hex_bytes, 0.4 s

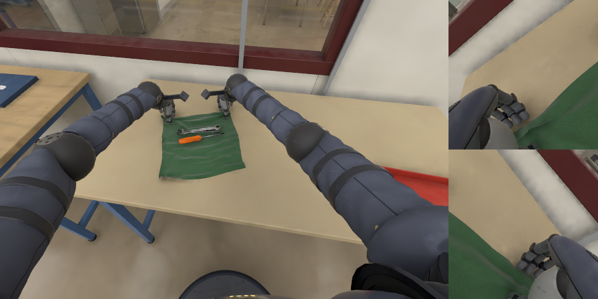R -3 572 650, 0 100 0, -28 0 96, 35, tips 15 22 124, 21 71 125, 4 72 125, -12 72 121, -28 74 110. L -220 571 615, -1 100 0, 4 0 -100, 34, tips 15 -22 124, 21 -71 125, 4 -71 125, -12 -72 122, -28 -74 109. Base. Camera 586, 0 79 62, 100 0 0

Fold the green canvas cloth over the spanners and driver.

8097F885B800800800A388008008008008008008008008008008008008008008008097FD852800800800A43800800800800800800800800800800800800800800800800800800
